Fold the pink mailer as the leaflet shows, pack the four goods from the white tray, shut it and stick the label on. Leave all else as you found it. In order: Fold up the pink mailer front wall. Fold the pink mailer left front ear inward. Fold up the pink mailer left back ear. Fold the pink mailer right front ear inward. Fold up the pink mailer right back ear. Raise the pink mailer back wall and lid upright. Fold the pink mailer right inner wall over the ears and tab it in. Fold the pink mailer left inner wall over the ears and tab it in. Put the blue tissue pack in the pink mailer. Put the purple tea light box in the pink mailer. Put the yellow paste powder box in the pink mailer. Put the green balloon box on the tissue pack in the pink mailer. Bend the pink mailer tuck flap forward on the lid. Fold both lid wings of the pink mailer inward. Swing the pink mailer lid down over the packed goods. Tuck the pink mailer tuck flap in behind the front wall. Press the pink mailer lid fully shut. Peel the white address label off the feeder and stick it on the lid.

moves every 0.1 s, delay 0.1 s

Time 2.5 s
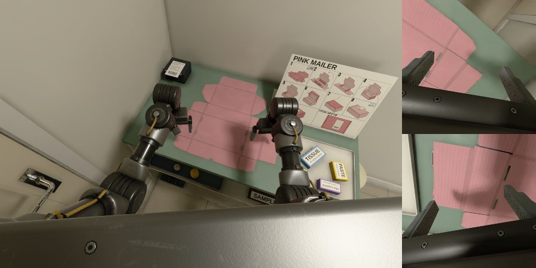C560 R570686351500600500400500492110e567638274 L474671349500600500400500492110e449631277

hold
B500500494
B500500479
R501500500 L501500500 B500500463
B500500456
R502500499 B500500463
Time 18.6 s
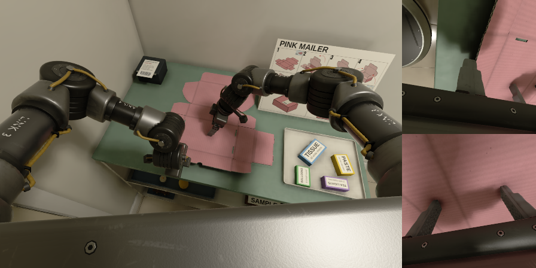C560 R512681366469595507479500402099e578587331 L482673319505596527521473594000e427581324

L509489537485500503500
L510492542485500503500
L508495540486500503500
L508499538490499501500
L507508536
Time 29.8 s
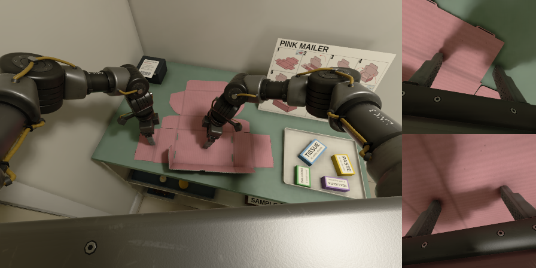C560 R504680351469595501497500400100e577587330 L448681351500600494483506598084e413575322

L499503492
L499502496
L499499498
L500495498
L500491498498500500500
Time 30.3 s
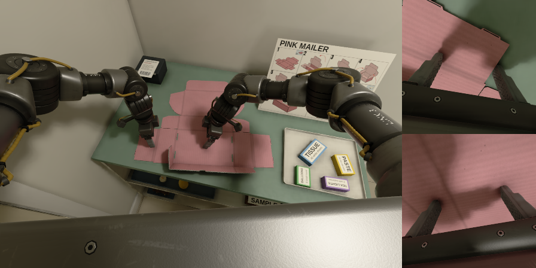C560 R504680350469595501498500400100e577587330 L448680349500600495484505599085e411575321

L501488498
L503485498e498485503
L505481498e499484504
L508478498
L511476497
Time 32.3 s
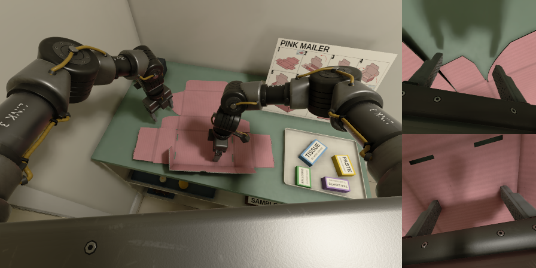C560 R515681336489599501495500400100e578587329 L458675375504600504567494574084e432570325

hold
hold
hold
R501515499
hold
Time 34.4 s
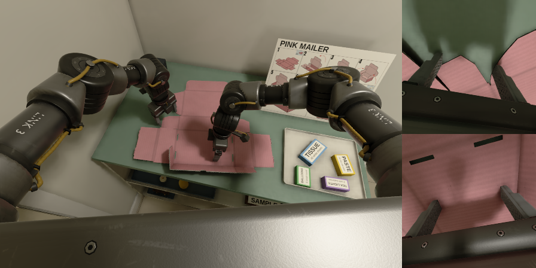C560 R515681337490600501495500400100e577587330 L461681375503600506567494574085e438577325

L505496501
L506491501
L506488501
L508484501
L511481501
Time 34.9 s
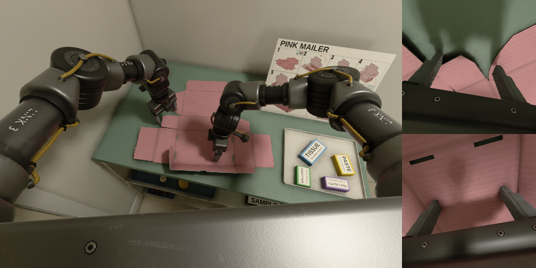C560 R515681337490600501495500400100e577587330 L462677374503600506568494573084e436574325

L518479500
L525480500
L536486499499499498500
L545495499
L553504498
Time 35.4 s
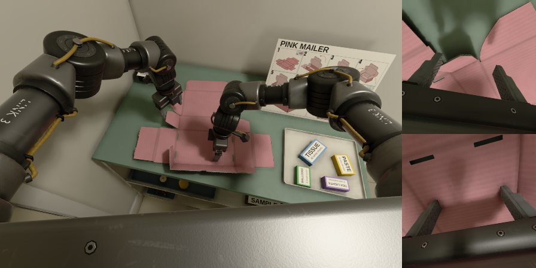C560 R516681337491600501495500400100e578587331 L470666375501600505568495574085e438567328

L556517498
L550534499
L536547500
L516548501e536540477
R501515499 L510532505e525527481
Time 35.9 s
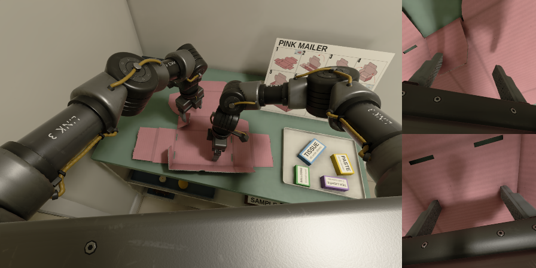C560 R514681337489599501495500400100e576587330 L491673372503600503567496574084e462574321

L506516504
L503505503
L495489504
L487474503500499500500
L484464500499496501500
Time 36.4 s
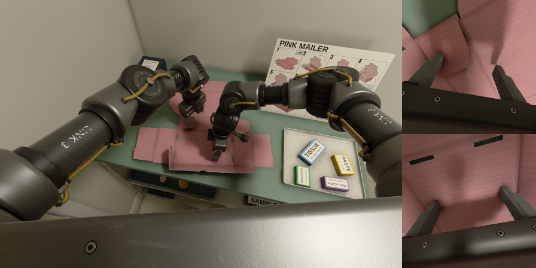C560 R514681337490599501495500400100e576587330 L491676373504600505567494574084e466579318

L486466495498492501500
L488470491496489502500
L489475490496488503500e481477508
L493485493497491502500
L496495497498496501500
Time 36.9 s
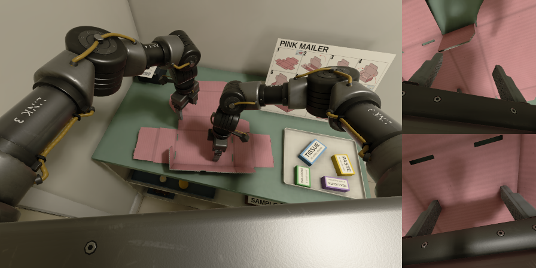C560 R515681337490600501495500400100e577587330 L485660369500600502555498584084e450564327

hold
hold
hold
hold
hold
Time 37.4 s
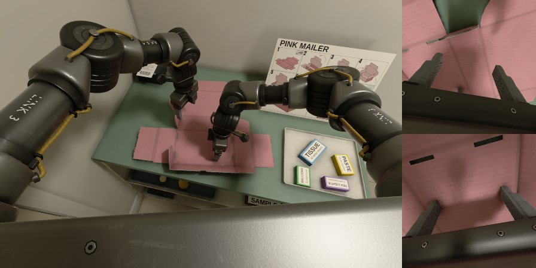C560 R515681337490600501495500400100e577587330 L485659368500600501553499585084e448562327

L501503502
hold
hold
hold
R503497499500500499460 L501502487499492500516
R505479499500500498460e503484506 L503503472499485500500
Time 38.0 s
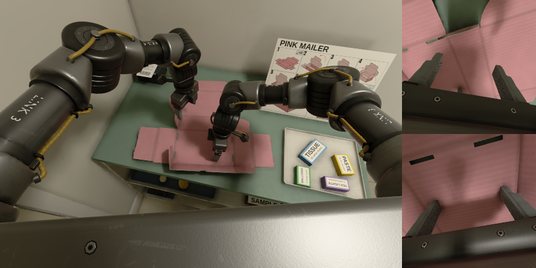C560 R515681337490600501495500400100e577587330 L485659368500600501553499585084e449563327

R507462498500499497460e504472510 L504502463500482500500
R508453495500499496460e501462513 L504500460501481500500
R510457487500499495467e497457514 L504500459500481500500
R510462480500500495500e493455513 L505504460500481500500
R508474471500500496500e491461510 L507516466499483500500
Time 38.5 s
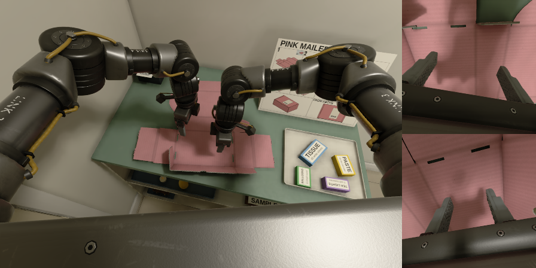C560 R518665334496600500496500400049e577573334 L487660351500600501527499596100e438565327

R506485463e489477505 L509529471499485500500
R503495456499500499500e487493502 L509541478499489500500
R503500452500500499460e482495503 L507546486500493500500
R513503453503500499500e484499502 L504536493
R525506457506500499500e489506500 L501523498
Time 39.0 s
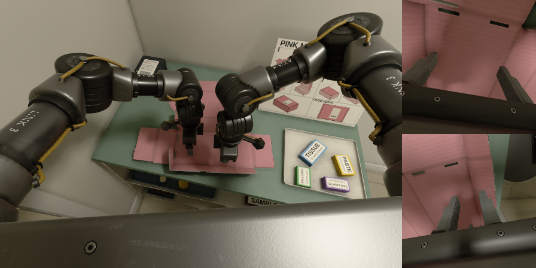C560 R521657315499600501496501400026e571563337 L491674338500600500504500600100e439578323

R532511462508500500500e491516497 L500514500
R534517469510500500500e478516497 L500513500
R534526482513500499500e473526494 L501513500
R531534495515500498500e469534491 L500516500
R526541509515500499500e485540487 L500517500
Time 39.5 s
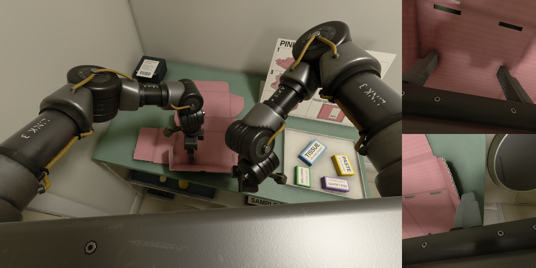C560 R536664299500599517496517401000e563569337 L491681338500600500504500600100e441582322

R521540518513500499500
R514528516508500499500
hold
R501502504501500500500
hold
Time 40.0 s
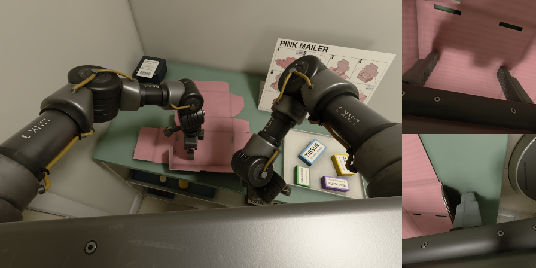C560 R545679303501594534496534406000e562583332 L491681339499600500504500600100e441582323

hold
hold
hold
R500501503
R500501504
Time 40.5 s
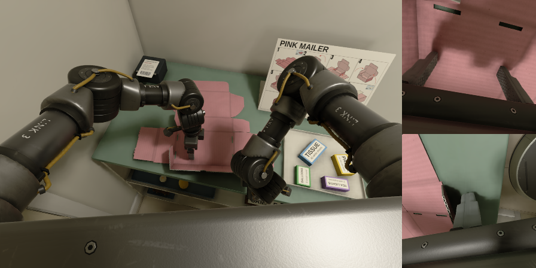C560 R545678304501594535496535406000e562583332 L492681339500600500504500600100e442582323

R500502505
hold
hold
hold
R503502511e527499501
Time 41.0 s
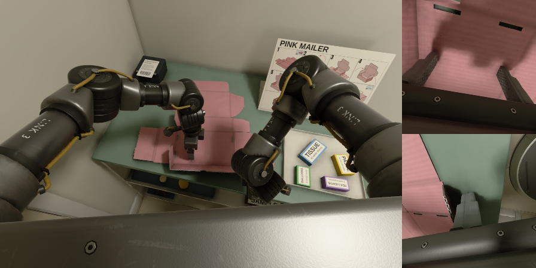C560 R545679304501594535496535406000e563583333 L492681339500600500504500600100e442582323

R505503520e550499499
R508504526e560500495
R509503525e556500493
R508502524499500501500e550499490
R506501523498500501500e542498489
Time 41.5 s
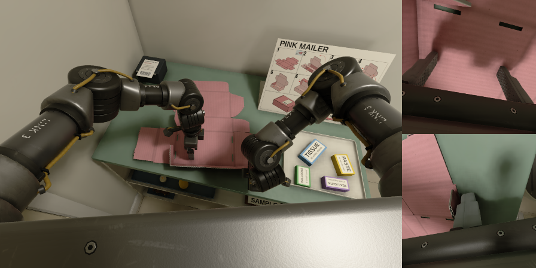C560 R547680312502594535496535406000e582583331 L491681339499600500504500600100e441582323

R499500524494500500500e527492496
R491499525490499500500e512486502
R481497524486500501500e498482508
R476495520483500501500e489482510
R473495517481500501500e484484511
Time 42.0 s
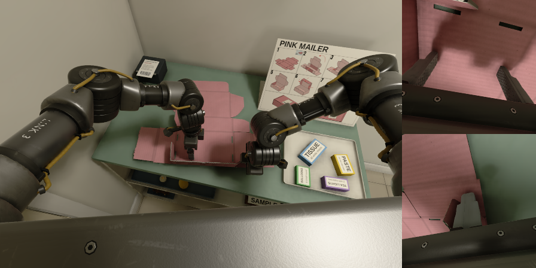C560 R545679322501597523496523403000e593579330 L491681339499600500504500600100e442582323

R473495516482500501500
R469499513488500501500
R465502509
R465506497498500500500
R469508488
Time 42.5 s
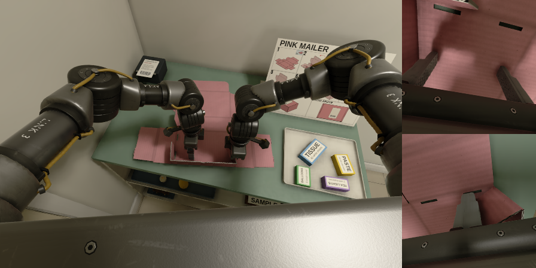C560 R530677328500600501496501400000e582575334 L491681339499600500504500600100e442582323

R476507482
R484505483
R491503490
R498502500
R507501517e509492502
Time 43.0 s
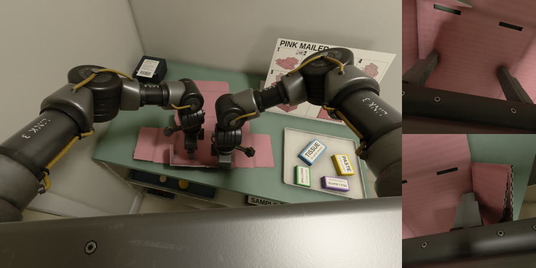C560 R520679321501600501496501400000e571579334 L491681339500600500504500600100e442582323

R518499533
R532496540
R540494536499500501530
R544492532500502501500
R545491528500505500540
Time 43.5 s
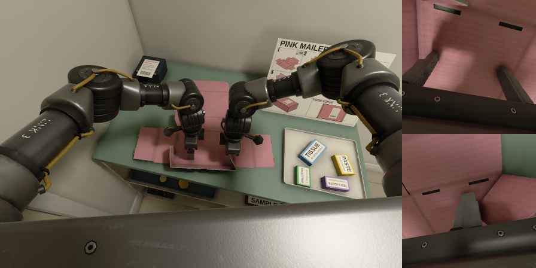C560 R530677333500600500496500400000e581574334 L492681338500600500504500600100e442582323

R545494526498508500540e535485494
R546498525497510500540
R547505522495512500540
R544509519494512500538
R529508513496508500500
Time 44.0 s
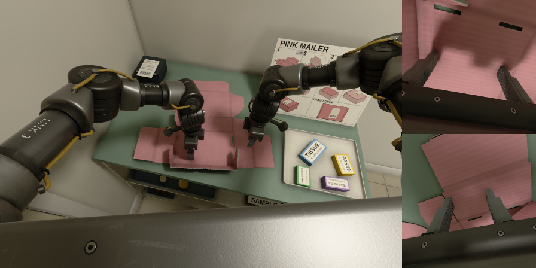C560 R553674345499600497482497402061e599568331 L492681339500600500504500600100e442582323

R512504507
R501502503
hold
hold
hold
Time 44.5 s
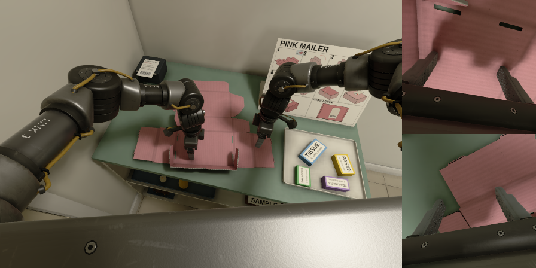C560 R560676348499600494476494403084e602569330 L492681339500600500504500600100e442582323

hold
R500503502
hold
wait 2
R500510500
R500516498
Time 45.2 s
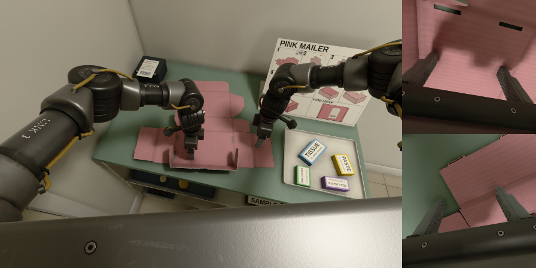C560 R560676348499600494476494403084e602569330 L492681339500600500504500600100e442582323

R501517498
R500512499
R500508495
R499505491499500500500
R499505490
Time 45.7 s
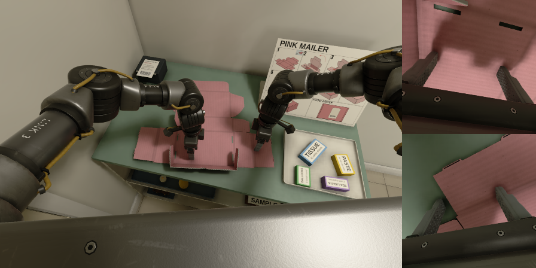C560 R560681346499600495475495403085e602573329 L492681339500600500504500600100e442582323

R500504494
R500501497
R500497498
R500492498e501491502
R499488498
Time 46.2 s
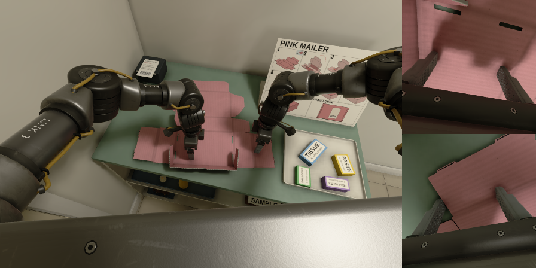C560 R560680344500600495476495403085e603573328 L492681338500600500504500600100e442582323

R497484498
R495481499
R492478499
R488476500
R485475500
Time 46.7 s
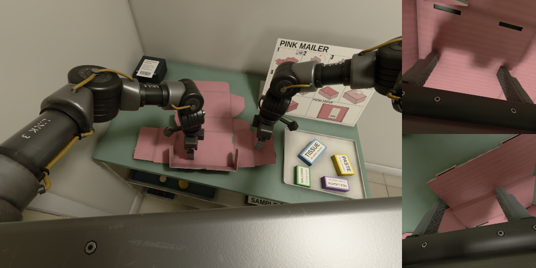C560 R557671344500600495475495403085e604567329 L492681338500600500505500600100e442582323

R484476501
R494491509
R504507519499498500500
R507513527500488501500e490502504
R502511531502476501500e486496506
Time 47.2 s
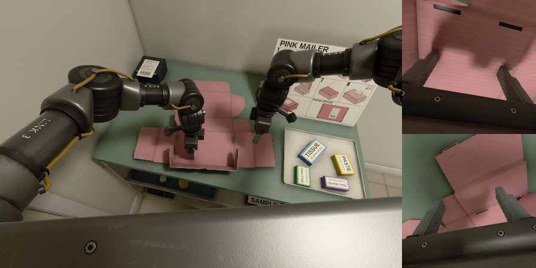C560 R555665348500600494478494403084e601563332 L492681339500600500505500600100e442582323

R499508532504469501500e484495507
R497509531504467501500e484497506
R497511531504467501500
R496514531505467501500
R494518532505467502500
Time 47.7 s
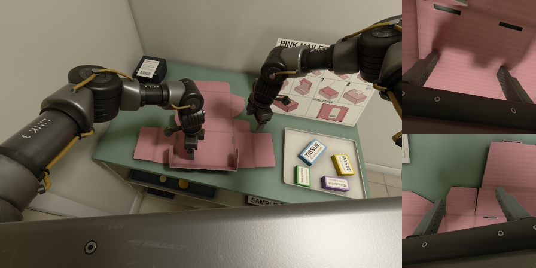C560 R554670362500600500530500405084e593562334 L492681339500600500505500600100e442582323

R494520530505469502500
R495515521504479502500
R498508510502491501500
hold
hold
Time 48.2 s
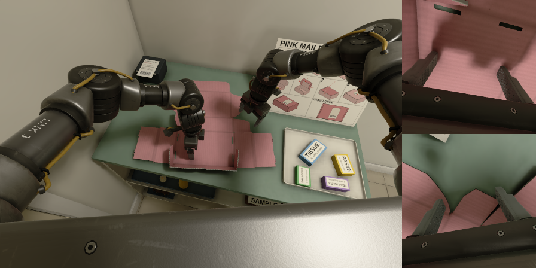C560 R552675371496600505561507421084e587565336 L492681338500600500505500600100e442582323

R500510501
R500518500499501500500
R500520500
R498516502
R492509503
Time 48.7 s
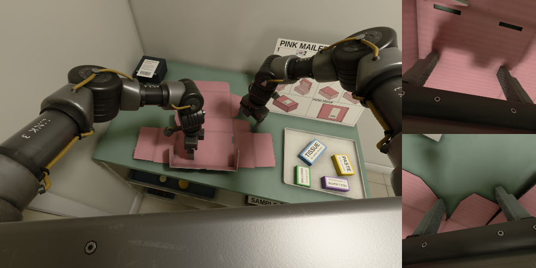C560 R552680371496600505561506421084e586569335 L492681338500600500505500600100e442582323

R487505502
R487504502
hold
R495501502
R495497502
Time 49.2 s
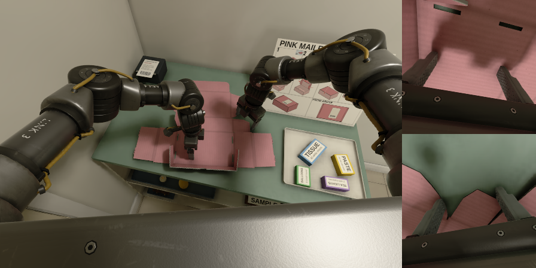C560 R549681371498600504561505421085e582570336 L492681339500600500505500600100e442582323

R494492502
R494489502
R492485503
R489481503
R482479503
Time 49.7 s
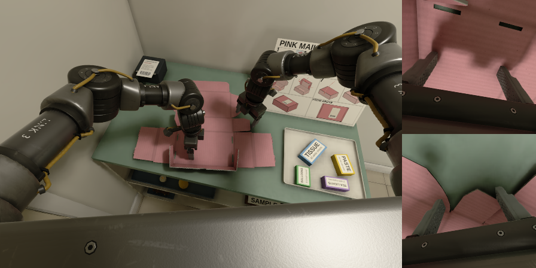C560 R548675371497600505561505421085e583567336 L491681339499600500505500600100e441582323

R474481504
R464486504500501502500
R454494505
R446504505
R443517505
